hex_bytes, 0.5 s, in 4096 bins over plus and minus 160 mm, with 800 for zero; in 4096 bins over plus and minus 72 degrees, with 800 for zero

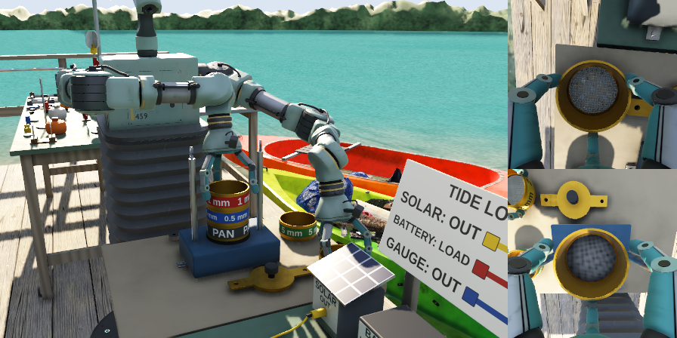R -66 401 1065, 9 96 -25, -98 13 12, 120, tips 0 -70 147, 58 33 147, -58 33 147. L 206 540 987, 14 95 -28, -56 -16 -81, 99, tips 0 59 147, 50 -28 146, -50 -27 147. Base. Camera 579, 0 31 95, 100 0 0

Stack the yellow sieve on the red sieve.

83E7DC70F80080080026680082D8017EB7F88018157F880184582F70E80080080067080095385497072A8CA6907178BE800800800
